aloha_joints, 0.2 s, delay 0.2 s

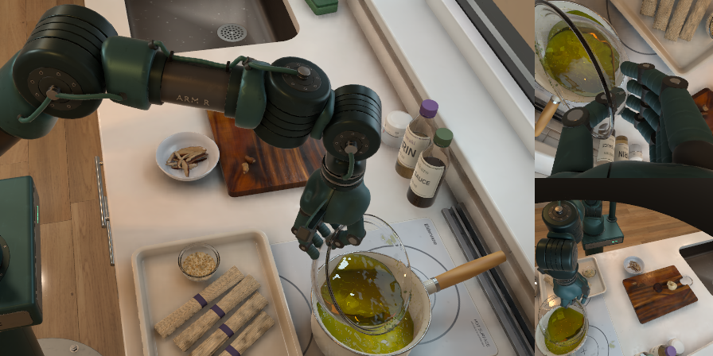R joints 21 36 67 1 76 -156, 636 -234 187, 0 0 -100, -71 71 -1, 1, tips 0 -9 143, 35 4 145, 12 10 146, -12 9 145, -35 3 145. Camera 357 -766 999, 20 62 -76, 97 -24 6
[0.361, 0.629, 1.174, 0.011, 1.332, -2.727, 0.01, 0.000, -0.009, 0.143, 0.035, 0.004, 0.145, 0.012, 0.010, 0.146, -0.012, 0.009, 0.145, -0.035, 0.003, 0.145]

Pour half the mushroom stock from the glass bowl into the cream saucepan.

[0.357, 0.621, 1.182, 0.031, 1.321, -2.743, 0.00, 0.000, 0.009, 0.134, 0.035, -0.004, 0.141, 0.012, -0.002, 0.140, -0.012, -0.003, 0.140, -0.035, -0.005, 0.141]
